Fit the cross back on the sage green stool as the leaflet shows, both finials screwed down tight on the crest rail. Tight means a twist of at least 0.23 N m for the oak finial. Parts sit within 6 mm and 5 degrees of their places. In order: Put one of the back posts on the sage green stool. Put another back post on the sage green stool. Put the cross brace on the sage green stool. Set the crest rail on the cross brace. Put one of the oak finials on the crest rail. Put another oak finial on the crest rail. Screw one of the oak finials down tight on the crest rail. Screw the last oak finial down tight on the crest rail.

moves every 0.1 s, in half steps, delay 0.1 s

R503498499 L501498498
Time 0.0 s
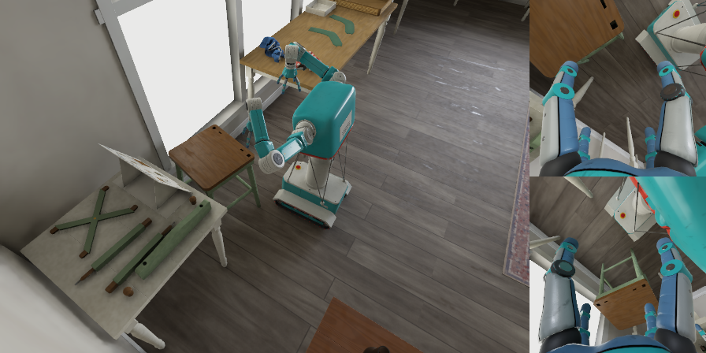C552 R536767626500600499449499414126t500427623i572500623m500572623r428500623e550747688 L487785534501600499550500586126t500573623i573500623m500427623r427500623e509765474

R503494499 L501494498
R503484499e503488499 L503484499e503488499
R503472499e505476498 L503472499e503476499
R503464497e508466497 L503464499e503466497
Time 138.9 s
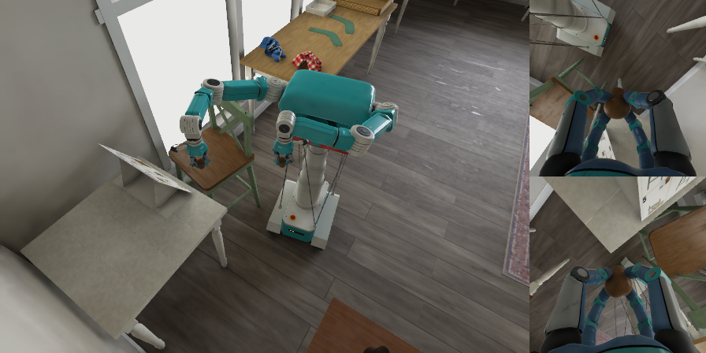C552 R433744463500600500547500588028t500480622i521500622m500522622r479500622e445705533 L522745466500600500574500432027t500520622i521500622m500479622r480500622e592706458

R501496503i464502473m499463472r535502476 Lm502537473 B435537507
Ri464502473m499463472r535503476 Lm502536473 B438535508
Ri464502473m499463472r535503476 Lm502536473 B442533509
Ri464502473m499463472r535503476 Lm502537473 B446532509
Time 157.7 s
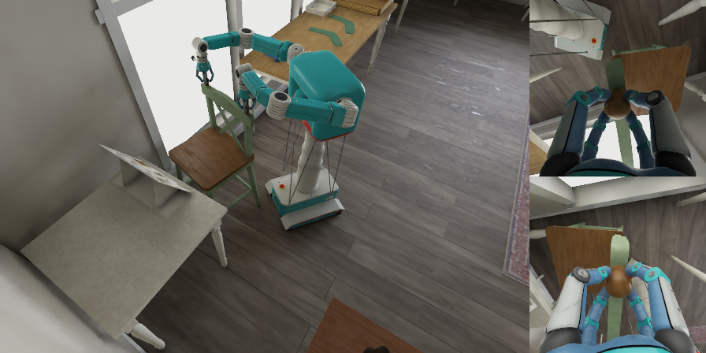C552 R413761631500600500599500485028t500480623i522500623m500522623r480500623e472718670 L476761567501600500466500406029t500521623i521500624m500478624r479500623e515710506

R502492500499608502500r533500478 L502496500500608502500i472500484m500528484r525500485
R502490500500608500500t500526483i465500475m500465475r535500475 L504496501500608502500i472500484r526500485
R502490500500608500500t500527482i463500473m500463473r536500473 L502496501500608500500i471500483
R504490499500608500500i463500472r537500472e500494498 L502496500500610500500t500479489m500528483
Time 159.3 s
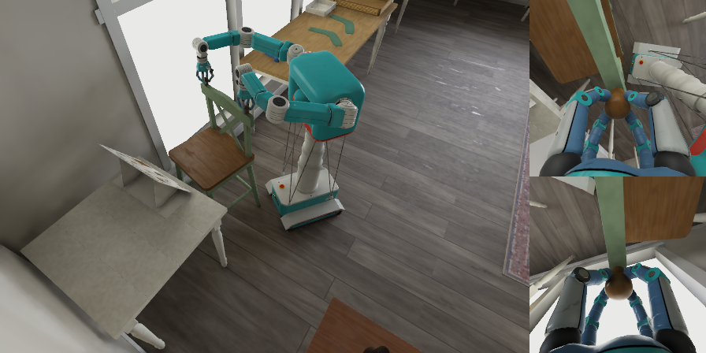C552 R413761630499600500405499530026t500481622i521500622m500521622r481500622e473717671 L476761567501600500549500587028t500520623i521500623m500478623r479500623e515715506

R502492500499608502500 L502496500500608502500
R502492500500608502500 L504496501500608502500
R502492501500610500500 L504496499500608500500i471501483m501528483r526501484
R502492501498610500500 L502496500500608500500i471501483m501528483r526501484
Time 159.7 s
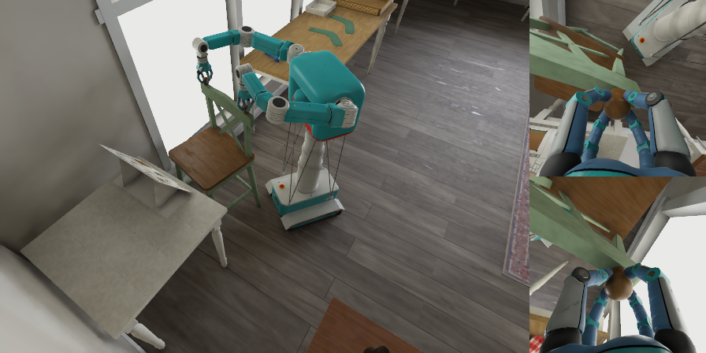C552 R412761630499600500458500591025t500482622i520500622m500521622r481500622e473716671 L476761566500600500597500523028t500520623i521500623m500478623r479500623e514716506

R502492501498608500500 L502494500500608500500i471501483m501528483r526501484
R504492501500608500500e502490500 L502494501500610500500i471501483m501528483r526501484
R504492499500608500500 L502496501500610500500i471501483m501529483r527501484
R502492500500602502500 L504494499500600500500i471501483m501529483r527501484
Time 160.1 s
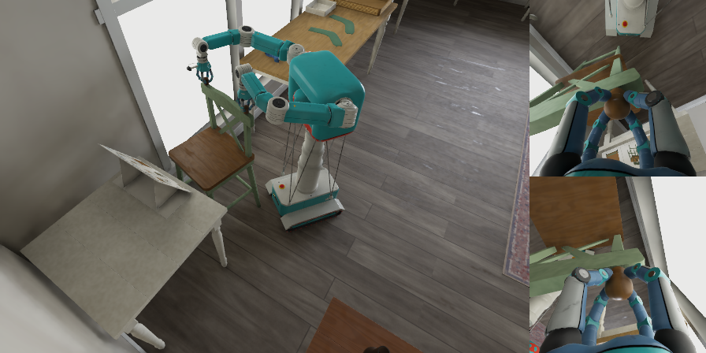C552 R412761630499600500538501592025t500482622i521500622m500521622r481500622e473715671 L475761567501600500583499444028t500520623i521500623m500479623r479500623e514717506

R502492500500564500500 L504494501500562500500i471501483m501529483r527501484
L502494501500522500500i471501483m502529483r527501484
Li471501483m502528483r527501484
R504492501499500502500 Li471501483m502528483r527501484
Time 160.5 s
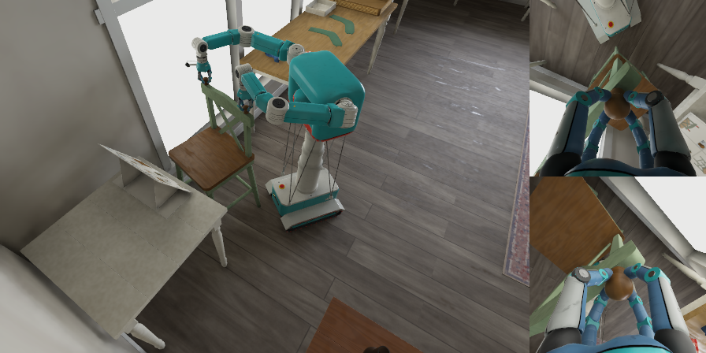C552 R412761630500600500562500578025t500482622i520500622m500521622r481500622e473715670 L475761566501600500564499423028t500520623i521500623m500479623r479500623e514717506

Li471501483m502528483r527501484
Li471501483m502528483r527501484
R502492500500500500500 Li471501483m502528483r527501484
Li471501483m502528483r527501484
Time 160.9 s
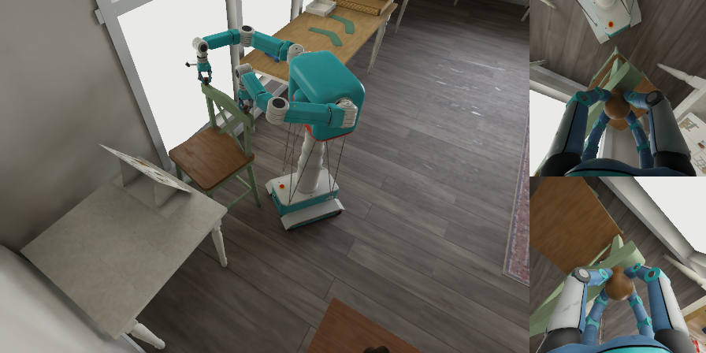C552 R412761630499600499562501578025t500482622i520500622m500521622r481500622e473715671 L475761567501600500564499423028t500520623i521500623m500478623r479500623e514717507

L504494499i471501483m502528483r527501484
L506492500i471501483m502528483r527501484
Li471501483m502528483r527501484
Li471501483m502528483r527501484
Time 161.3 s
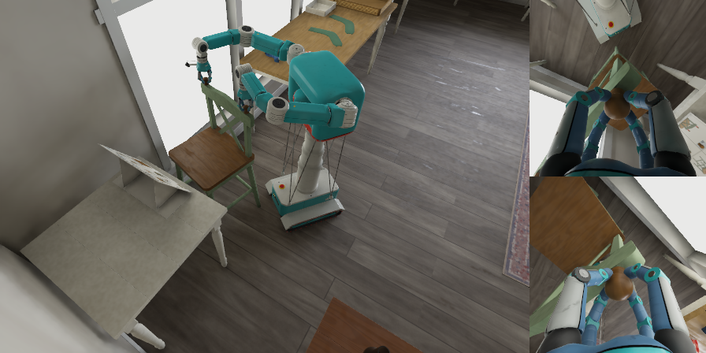C552 R412761630499600500562501578025t500482622i520500622m500521622r481500622e473715671 L476761567501600500564499423028t500520623i521500623m500478623r479500623e514717506

Li471501483m502528483r527501484
Li471501483m502528483r527501484
Rt500514493i479500489m500478489r521500489 Lt500489495i484501493m501515493r514501493
R505492503t500501500i499500500m500499500r501500500 L502494500t500501500i499500500m500501500r501500500
Rt500499500i501500500m500501500r499500500 Lt500502500i501500500m500499500r499500500
Rt500498500i502500500m500502500r498500500 L502496501t500503500i503500500m500498500r498500500
R502494501500478500500t500497499i502500499m500502499r498500499 L502496501500476500500t500503499i503500499m500497499r497500499
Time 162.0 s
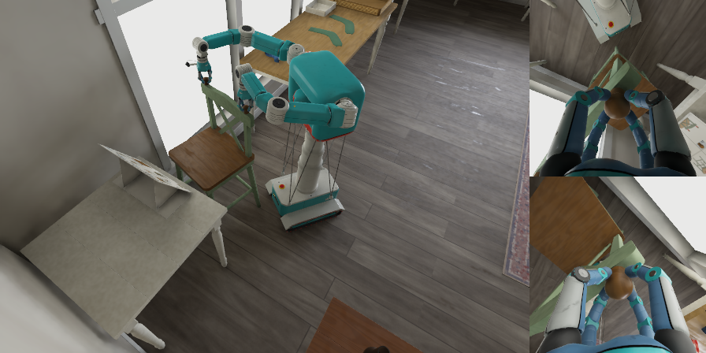C552 R413761631499600499562501578030t500479623i523500623m500523623r479500623e473715671 L476761566501600500564499423032t500522624i523500624m500477624r477500624e514716506

R502494501500436500500t500493499i507500499m500507499r492500499 L502498501500432500500t500507499i508500499m500493499r492500499e499504502
R502496501500408500500t500492499i508500499m500507499r491500499 L502498501500402500500t500507500
R502500501502398500500t500493500i505500500m500506500r492500500 L502498501500392500500i505500500m500495500r495500500
R502498500500398500500t500497501i502500501m500503501r496500501e500500500 L502498500498392500500
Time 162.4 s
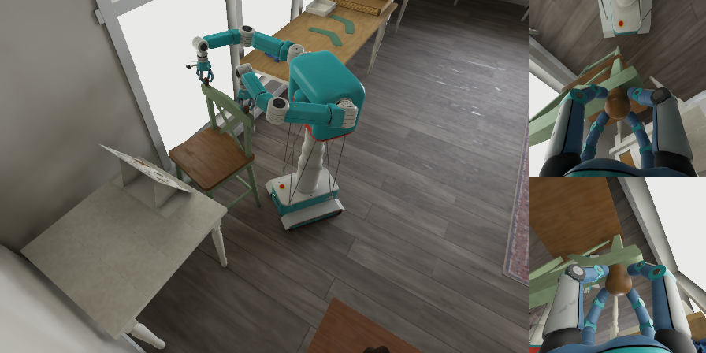C552 R413760631499600499516501599044t500471622i529500622m500529622r471500622e473716671 L476761567501600500595499468045t500529623i529500623m500471623r471500623e514716506

R502496500500398500500i500500501m500500501r499500501 L502498500498392500500
R502496501500398500500 L502496501500392500500
R502498501500400500500 L502496501500392500500e500502500
R502498500500398500500e500500500 L500498500500392500500
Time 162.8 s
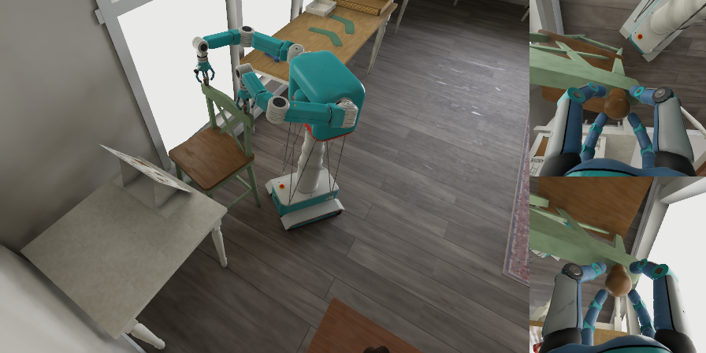C552 R413760631499600499442500581047t500470623i530500623m500530623r469500623e473717671 L476761567501600500588500548047t500531623i530500623m500470623r470500623e514716506

R502496500500398500500 L502498500500392500500
R502494500500398500500 L502496501500390500500
R502500501500398500500 L502498501500390500500e499502502
R500498502500400500500e500500500 L500496502500392500500
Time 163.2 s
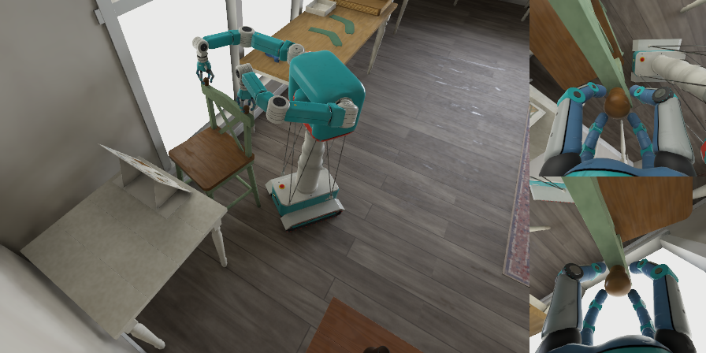C552 R413760631499600499401499517047t500470623i530500623m500530623r469500623e473717671 L476761567501600500523500597047t500531623i530500623m500470623r470500623e515715506

R502496501502398500500 L502496500500392498500
R502494500500398502500 L504496499500392500500
R502498500500398500500 L502498501498392500500
R500496500500398500500 L500498502498392500500
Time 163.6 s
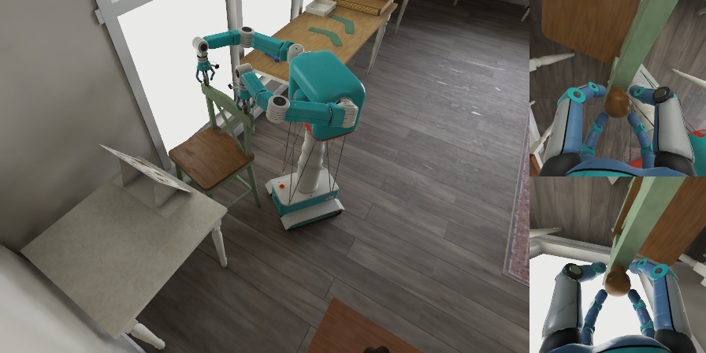C552 R413761631499600499418499443047t500470623i530500623m500530623r469500623e473717671 L476761567501600500445500583047t500531623i530500623m500470623r470500623e515714506

R502496500500398500500e502496501 L502498501500390500500
R502498501500400500500 L502496500500392500500
R502496501500398500500 L502496500500392500500e500498500
R502498501502398500500 L502496501500390500500
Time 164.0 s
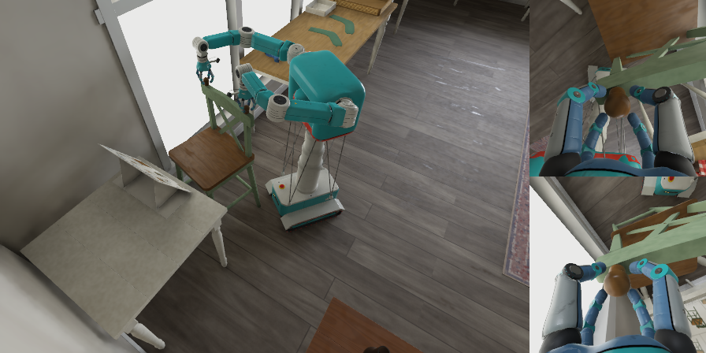C552 R413761631499600499481499402047t500470623i530500623m500530623r469500623e473717671 L476761567501600500401501515047t500531623i530500623m500470623r470500623e515713506

R502496500500400502500 L502498501500392498500
R502496500500398500500 L502496500500392498500
R502498501500398500500e500498500 L502498501500392500500
R502498500500398500500 L502498501498392500500
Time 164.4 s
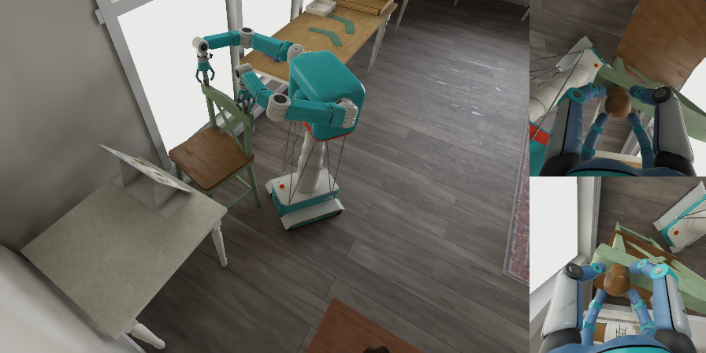C552 R413760631499600500547500412047t500470623i530500623m500530623r469500623e473718671 L476761567501600500416501445047t500531623i530500623m500470623r470500623e515712506

R502496500500398500500 L502496500498392500500
R502496501500398500500 L502496500500390500500
R502496501500400500500 L502496500500392500500e500498500
R502496500500398502500e498496499 L500498502500416500500
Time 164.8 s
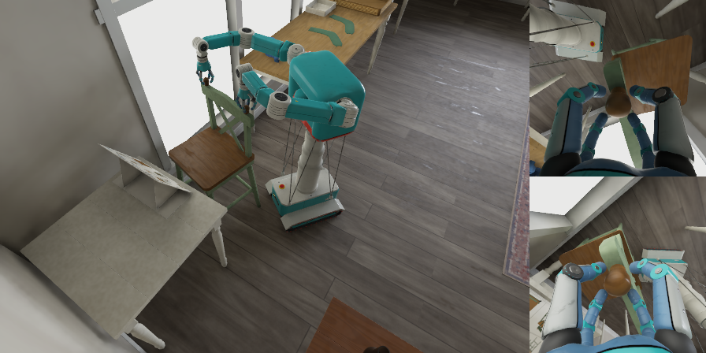C552 R413760631499600499598501480047t500470623i530500623m500530623r469500623e473718671 L476761567501600500494500400047t500531623i530500623m500470623r470500623e515709506

R500498500500398502500 L500498502500460500500
R502496501500422500500
R502498501500462500500
hold
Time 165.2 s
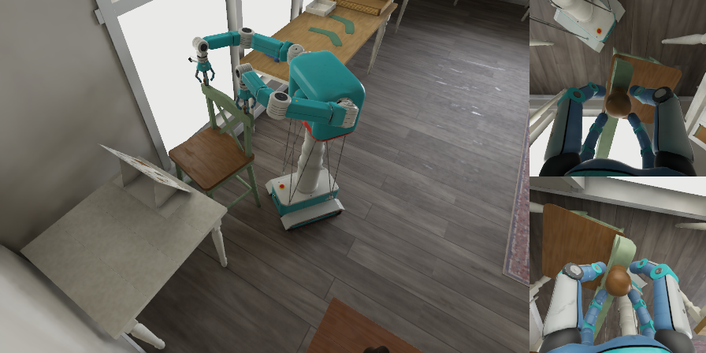C552 R413760631499600500592501539047t500470623i530500623m500530623r469500623e473718671 L476761567501600500522499402047t500531623i530500623m500470623r470500623e515709507

hold
hold
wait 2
L502500500
hold
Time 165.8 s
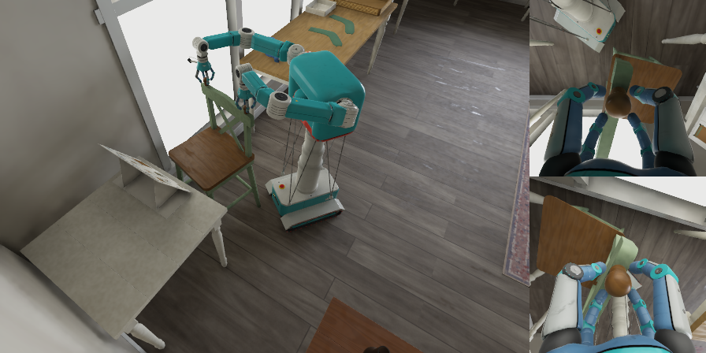C552 R413761631499600499590501543047t500470623i530500623m500530623r469500623e473718671 L476761567501600500521499402047t500531623i530500623m500470623r470500623e515710506

hold
L502498501
hold
Rt500504500i496500500m500495500r505500500 Lt500495500i496500500m500504500r503500500
R502496500500502500500t500512500i488500500m500487500r513500500 Lt500488500i488500500m500512500r511500500
R502498500t500512500i488500500 L500498502500502500500t500488500i488500500
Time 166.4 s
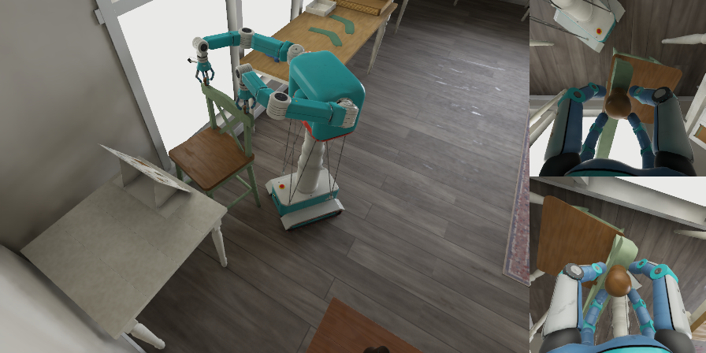C552 R413761631499600499590501543039t500474623i527500623m500526624r473500624e473718671 L476761567501600500521499402040t500526623i527500623m500473623r472500623e515710506

R502498500500504500500t500504499i495500499m500495499r505500499 L500498502500504500500t500494500i492500500m500511500r511500500
R500500500500514500500t500511494i483500491m500482490r516500491 L502498501500512500500t500498499i498500499m500502499r501500500
R500500500500550500500t500521487i470500481m500469479r529500481 L502500501500550500500t500487494i483500492m500517492r516500493
R500498500500588500500t500520489i472500483m500471482r527500483 L502500501500588500500t500476487i469500481m500530481r529500482
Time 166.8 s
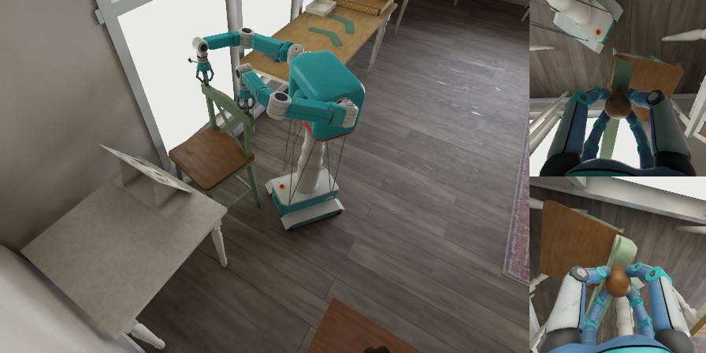C552 R413761631499600500597501526030t500479622i522500622m500522623r479500622e472718671 L476762567501600500504500400031t500523624i522500624m500478624r477500624e515710507

R502496501500604500500r526500485e500496500 L502498501500604500500t500470481i461500471m500538472r538500472
R502496501500608500500 L502498501500608500500t500470480m500538471r537500472
R502496501498608500500 L500496502502610500500t500471481
R502496500498608500500e500496500 L500496502502608500500
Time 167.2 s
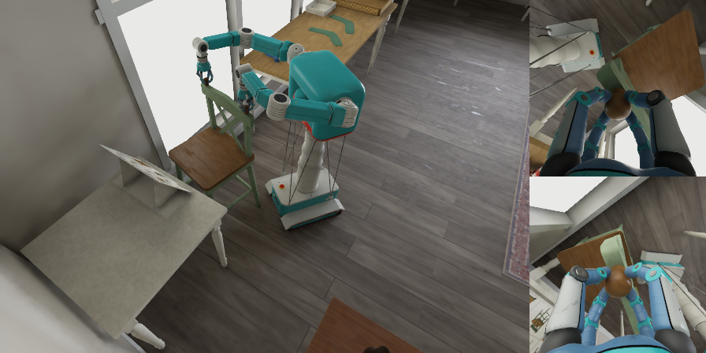C552 R413761631499600499586501448029t500479622i522500622m500522623r479500622e473718671 L476762567501600500430501428028t500521623i521500623m500479623r479500622e515712507

R502496500500610500500 L502496501500608502500i462500471
R502496500500608500500 L502496501500608502500
R502496500500608500500 L502496501500608500500
R502496500498608500500e500496500 L502496501502608500500
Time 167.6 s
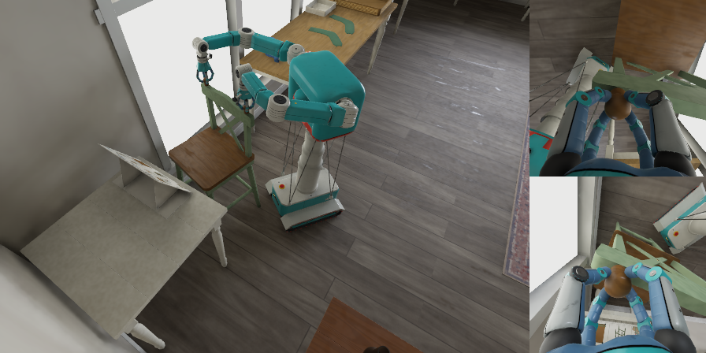C552 R412761631499600500520500402029t500479622i522500622m500522623r479500622e472718671 L476762567501600499400501502028t500521623i521500623m500479623r479500622e515713507

R502496500498610500500 L502496501502610501500
R502496501500608500500 L502496501502608501500
R502496501500608500500 L502496501500608500500
R502496500499608502500e500496502 L502496501500608500500
